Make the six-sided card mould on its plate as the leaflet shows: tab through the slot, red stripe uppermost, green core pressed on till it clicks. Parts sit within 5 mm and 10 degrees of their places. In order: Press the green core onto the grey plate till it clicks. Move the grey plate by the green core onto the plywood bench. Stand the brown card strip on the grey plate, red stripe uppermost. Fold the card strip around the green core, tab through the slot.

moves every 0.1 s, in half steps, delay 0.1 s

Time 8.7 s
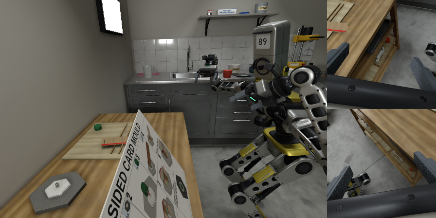C520 R565558521463561430413505550110e610582595 L576557407452561563587540528110e626586345

hold
R500496500 L500496500
R500484500e500484500 L500484500e500484500
R500468500e502468501 L500468500e500468500
R500456500e498456499 L500456500e500456500
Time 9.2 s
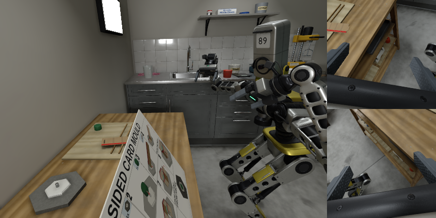C520 R565554521463561429413505550110e610579595 L576553407452561563587540528110e626582345

R500448500e493452497 L500448500e501448498
R500450500e494454498 L500450500e501450498
R500458500e498458499 L500458500e500458500
R500462500e502462501 L500462500e500462500
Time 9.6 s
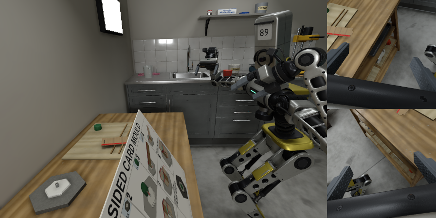C520 R565544521463561430413505550110e609569594 L576543407452561563587540528110e626572344

R500462500e502462501 L500462500e500462500
R500462500e502462501 L500462500e500462500
R500460500e500460500 L500460500e500460500
R500460500e500460500 L500460500e500460500
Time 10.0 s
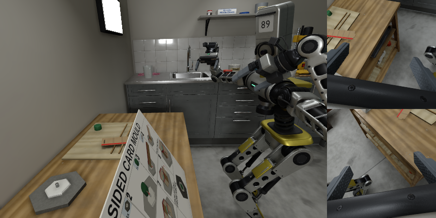C520 R565535521463561430413505550110e609561594 L576535407452561563587540528110e626563344

R500464500e502462501 L500462500e500464500
R500474500e507468503 L500474500e499474502
R500488500e507482503 L500488500e499490502
hold
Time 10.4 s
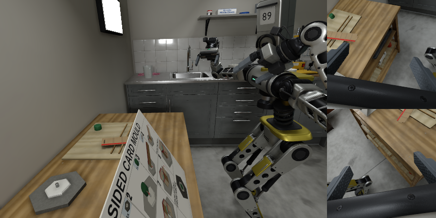C520 R565530521463561430413505550110e610554595 L576529407452561563587540528110e626558345

hold
hold
hold
B501500499
B505500493
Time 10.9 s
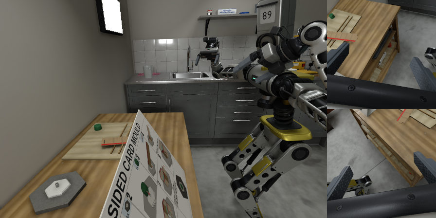C520 R565530521463561430413505550110e610554595 L576529407452561563587540528110e626558345

B513500481
L497500501 B523499466
B532499453
L497500503 B539498443
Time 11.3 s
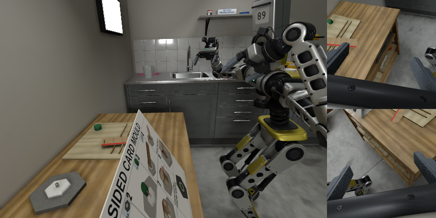C520 R561530529457561433418505558110e613554599 L562529415458561567589540520110e606558349

R499500502 B545497434
B549497428
L497500504 B551497425
B550496425
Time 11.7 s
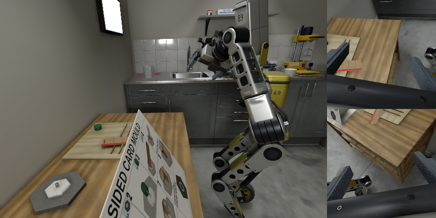C520 R555530551444561444432505573110e620554608 L532529439473561575592539501110e562557364

R502500500 B549496427
B545497432
B540498440
L502500498 B533498451
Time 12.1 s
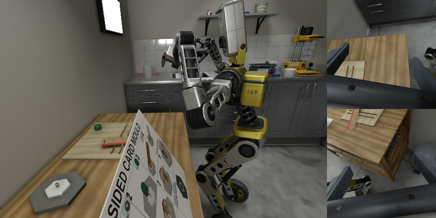C520 R554530574433561457450505586110e629554615 L506529471490561579590539481110e522557388

B525499463
B516500476
R500498498 L501498496
R499498496
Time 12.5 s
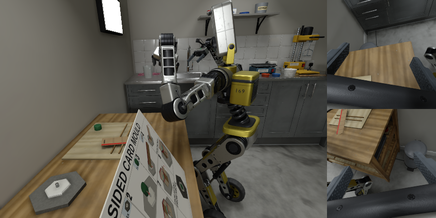C520 R554530581430561461455505589110e633554617 L500529480495561579589539476110e508557399

L503500495
hold
hold
hold
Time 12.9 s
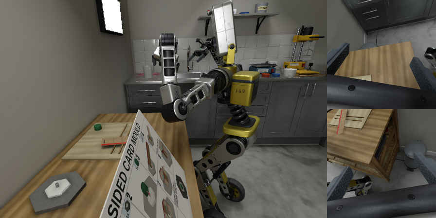C520 R554530580431561461455505589110e633554617 L501529479494561579589540476110e509558399

R500500500
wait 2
L475520499497490496460
L451540498494482493460
L438552496496476491460
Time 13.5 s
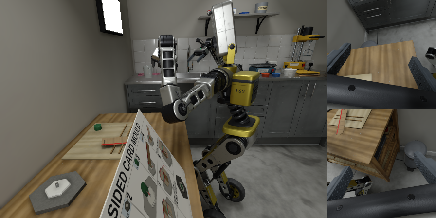C520 R554530580431561461455505589110e633554617 L496533479491562578591537481074e509560399

L436556497498474492488
L427564494499468494500
L415574495501464494500
L409580492505460493500
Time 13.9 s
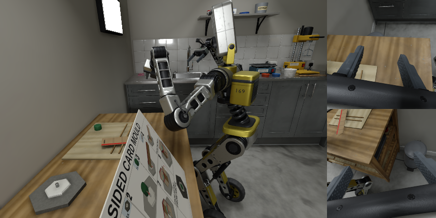C520 R554530580431561461455505589110e633554617 L478549478475563573595531505062e513571400

L404580491507458494500
L404578491507458494500e531538500
L402576491507458493500
L400574488508456490500
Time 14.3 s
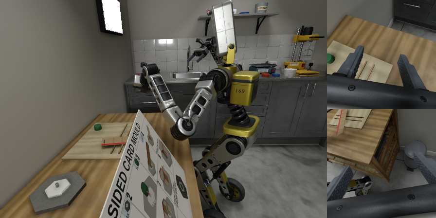C520 R554530580431561461455505589110e633554617 L460564476460562568591525532062e518579401

L397570486508452488500
L393564487507450486500
L391558485507450486500
L389554484507448484500
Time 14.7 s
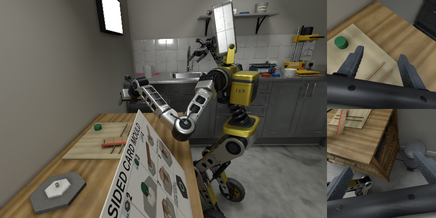C520 R554530580431561461455505589110e633554617 L438578474445563554577514562062e516577401

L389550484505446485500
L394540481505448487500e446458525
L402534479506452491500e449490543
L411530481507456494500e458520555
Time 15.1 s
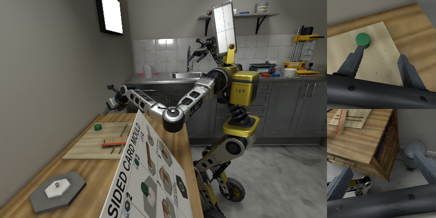C520 R554530580430561461455505589110e633554617 L416588470435568534550504586062e505570407

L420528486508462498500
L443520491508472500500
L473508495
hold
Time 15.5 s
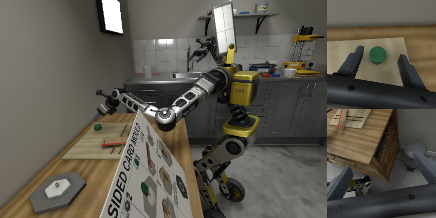C520 R554530580431561461455505589110e633554617 L404593468431568524533500595062e500575416

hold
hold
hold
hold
